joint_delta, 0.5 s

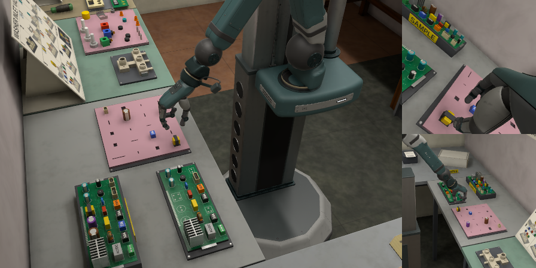R joints 87 7 137 0 5, 102 -432 87, 5 0 -100, -1 -100 0, 18, tips 15 24 124, 16 70 126, 6 44 74. Torso joints 541. Base. Camera 1032 -665 909, -70 24 -67, 32 95 0

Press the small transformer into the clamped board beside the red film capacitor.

R497572513415499500t500500501i500500500m500500500 B500500500
